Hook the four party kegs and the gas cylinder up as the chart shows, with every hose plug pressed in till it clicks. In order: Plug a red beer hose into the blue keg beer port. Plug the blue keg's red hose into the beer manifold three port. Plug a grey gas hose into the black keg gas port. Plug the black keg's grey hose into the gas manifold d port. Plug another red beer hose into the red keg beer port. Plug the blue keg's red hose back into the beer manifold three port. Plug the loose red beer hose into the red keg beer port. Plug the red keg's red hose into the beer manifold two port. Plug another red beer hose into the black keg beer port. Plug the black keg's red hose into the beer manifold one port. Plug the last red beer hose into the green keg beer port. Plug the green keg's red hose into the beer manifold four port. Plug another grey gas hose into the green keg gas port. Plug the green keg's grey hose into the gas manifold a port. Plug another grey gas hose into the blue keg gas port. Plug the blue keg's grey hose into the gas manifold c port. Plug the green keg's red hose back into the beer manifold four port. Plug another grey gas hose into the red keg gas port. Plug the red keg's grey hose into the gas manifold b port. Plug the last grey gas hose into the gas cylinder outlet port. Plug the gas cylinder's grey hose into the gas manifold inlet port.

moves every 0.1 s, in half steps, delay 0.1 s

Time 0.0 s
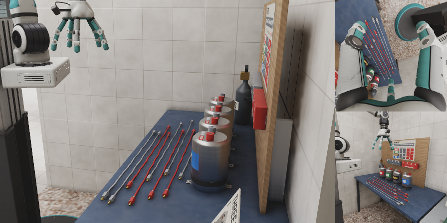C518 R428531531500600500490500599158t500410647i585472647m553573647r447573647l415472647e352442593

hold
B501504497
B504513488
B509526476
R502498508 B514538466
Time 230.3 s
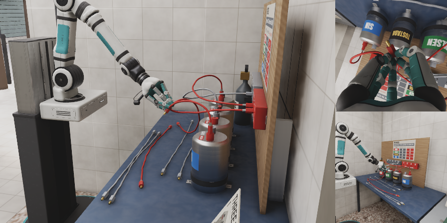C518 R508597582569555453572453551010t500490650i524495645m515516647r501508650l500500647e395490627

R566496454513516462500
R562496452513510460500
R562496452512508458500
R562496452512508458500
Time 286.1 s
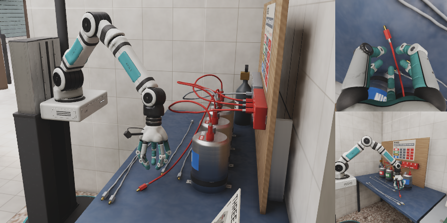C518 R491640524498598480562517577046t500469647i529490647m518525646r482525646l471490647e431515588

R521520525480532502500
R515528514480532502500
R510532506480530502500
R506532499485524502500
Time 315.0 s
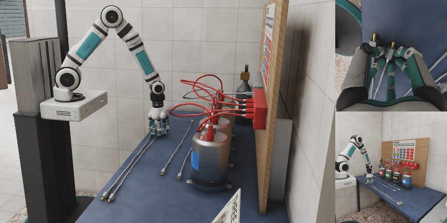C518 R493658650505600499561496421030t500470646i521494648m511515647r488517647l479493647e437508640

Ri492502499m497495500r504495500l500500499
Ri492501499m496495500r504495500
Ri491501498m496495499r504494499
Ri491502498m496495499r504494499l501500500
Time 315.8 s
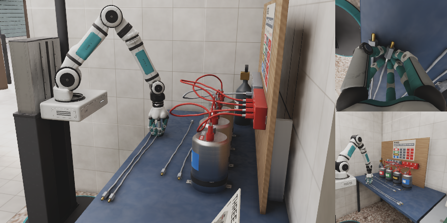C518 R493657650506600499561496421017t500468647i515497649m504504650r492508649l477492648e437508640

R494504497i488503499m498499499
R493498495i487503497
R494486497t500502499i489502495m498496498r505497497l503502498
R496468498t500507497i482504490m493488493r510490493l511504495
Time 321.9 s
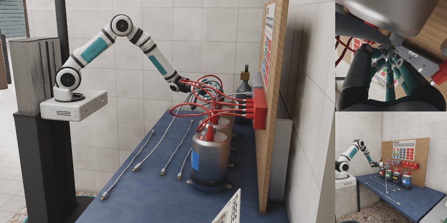C518 R565596622579505439554447565010t500474644i509499651m500502648r491506647l480491646e448518644

R497534499
R497538499
R497534499502498503500
hold
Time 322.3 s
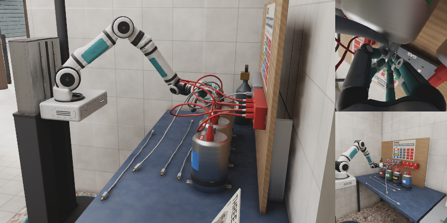C518 R565598622579504439554447566011t500475644i509500651m499503648r490507648l479492646e450520645

hold
R499520498
R499508498
R497502499
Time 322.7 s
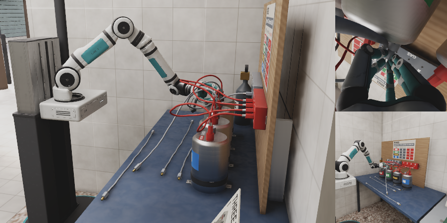C518 R565598622579504439554448567012t500475644i508501651m498504648r490508648l479493646e450521645

R497498499
R497498499
hold
hold
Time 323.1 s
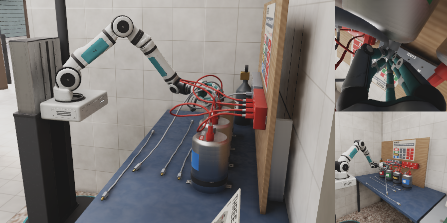C518 R565598622579506439554448566011t500475644i509500651m499503648r491507647l480492646e448519645

hold
hold
Rt500517491i463509471m483473475r522476475l528511480
Rt500509497i487501490m496490490r510491489l514506491
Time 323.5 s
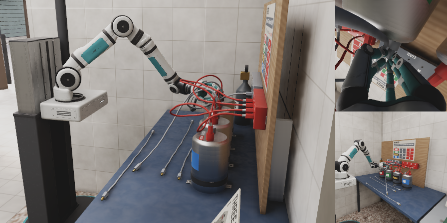C518 R565598622579506439554448566011t500475644i509500651m499503648r491507647l480492646e448519645

Rt500499501i510494495m512513499r497510498l497501499
Rt500495502i520490498m518521500r491517500l491499501
Rt500495502i520490499m518522502r490518500l490498501
Rt500495502i515491499m512515500r492512501l490498501
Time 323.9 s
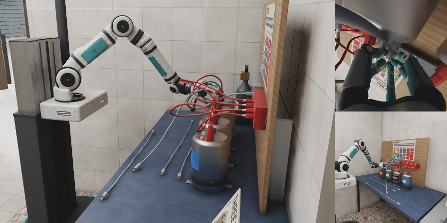C518 R565598622579506439554448566022t500473645i516498647m506510646r489514645l477492646e448519644

Rt500497501i511493498r497505500l496499500
Ri507494498l499500500
Rl502500500
Ri503495500
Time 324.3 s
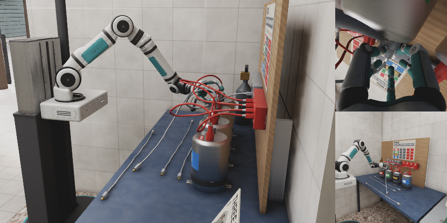C518 R565598623579506439554447566046t500468647i531492645m517524646r482525646l469490647e448519645

Ri501495501l501500500
Ri500496502
R489496504t500501499i499496502
R474492515
R460490526i497497501
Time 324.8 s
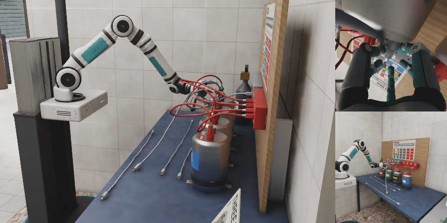C518 R565598623579506439554447566046t500468647i533490646m518525646r482525646l471490647e448519645

R449492535i496500500
R442494543502502503500i497503500
R434496550508502509500
R427494554514500515500i499503500
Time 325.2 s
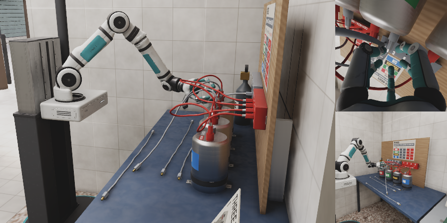C518 R554597631579507439555448565046t500469646i530488647m518525646r482525646l471490647e442514648

R422494557519500524500
R419494559523500531500
R419494559524500532500
R421502528517502529500
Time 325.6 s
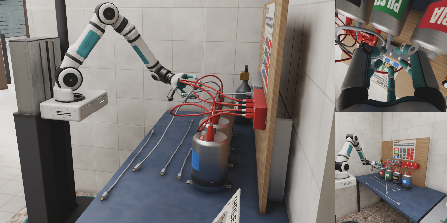C518 R537597643576528442563450559046t500469646i529491647m518525646r482525646l471490647e427504650

R426514472505506527500
R430524428491508533500
R430528409482508541500
R430528404478506550500
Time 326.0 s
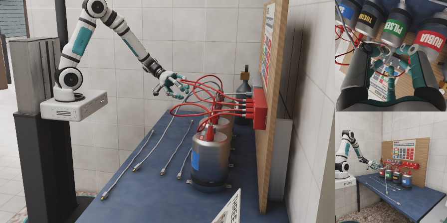C518 R521600640566546440575463554046t500469646i529491647m518525646r482525646l471490647e416497646

R431528406480504553500
R433526405484504556500
R432528403488504558500
R432528403495504559500
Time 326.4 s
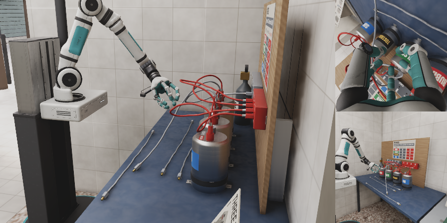C518 R505607619543558431583503555046t500469646i529491647m518525646r482525646l471490647e413495640

R431530402501506557500
R430528400506506557500
R429528398512506556500
R430530397518508550500
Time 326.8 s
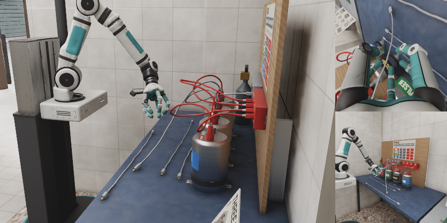C518 R489614598513571430576539553046t500469646i529491647m518525646r482525646l471490647e413495633

R432534396525510546500
R445540398529508541500
R466550399532506535500
R495556417530500527500
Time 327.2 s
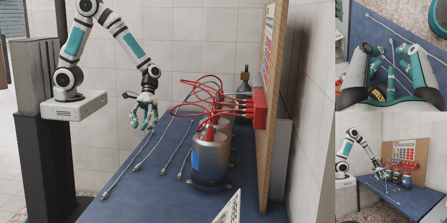C518 R474622576482581444562553558046t500469646i529491647m518525646r482525646l471490647e418497623

R530554448523494519500
R540542474515492510500
R529524490506494503500
R511508496
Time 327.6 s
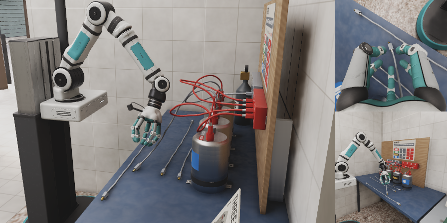C518 R478634563470586459552551569046t500469646i529491647m518525646r482525646l471490647e432505613

R503502498500498500500
hold
hold
hold
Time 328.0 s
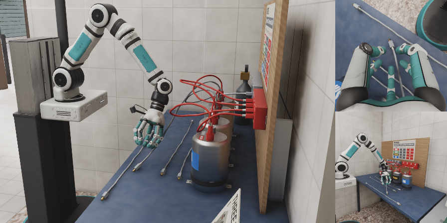C518 R480636563470586460551550570046t500469646i529491647m518525646r482525646l471490647e433507612

R504520502506510494500
R510544501510520489500
R512552500509522492500
R508548502508518493500t500501500i498500500m500499500r500499500l502501500
